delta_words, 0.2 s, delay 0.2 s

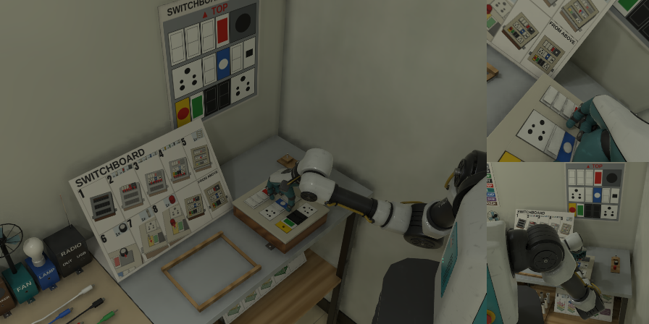R 111 980 1033, 0 100 0, -68 0 74, 33, tips 14 13 124, 15 80 125, 6 44 74, -10 40 66, -22 39 59. Base. Camera 1051, 0 63 78, 100 0 0

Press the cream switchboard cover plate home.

R right 4 down 1 close 1t500500500i500500500m500499499l500500500 B500500500
